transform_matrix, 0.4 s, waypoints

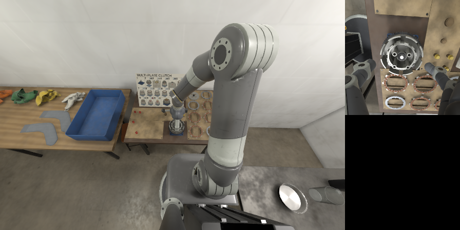R 441 137 132, 0 0 -100, 100 0 0, 107, tips 0 -71 176, 30 125 157, 0 60 178, -30 125 157. Camera 10 159 874, 55 1 -84, 3 -100 0
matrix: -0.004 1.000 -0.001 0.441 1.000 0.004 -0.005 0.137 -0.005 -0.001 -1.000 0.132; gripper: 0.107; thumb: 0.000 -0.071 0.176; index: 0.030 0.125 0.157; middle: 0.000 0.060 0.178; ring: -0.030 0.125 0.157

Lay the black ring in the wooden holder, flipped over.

matrix: -0.004 1.000 -0.001 0.441 1.000 0.004 -0.005 0.137 -0.005 -0.001 -1.000 0.131; gripper: 0.076; thumb: 0.000 -0.057 0.176; middle: 0.000 0.040 0.169
